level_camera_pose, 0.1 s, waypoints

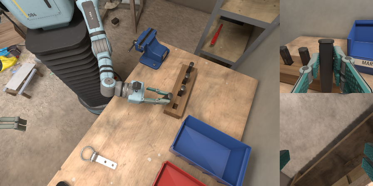R -566 556 110, 0 100 0, 97 0 23, 120. L 77 530 231, 97 21 -12, -15 9 -99, 24. Camera 662, -4 90 43, 100 5 0
R358639278500600500597500523120 L519632308597521488485509401024

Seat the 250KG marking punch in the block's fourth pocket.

L526630308596498471471501404017
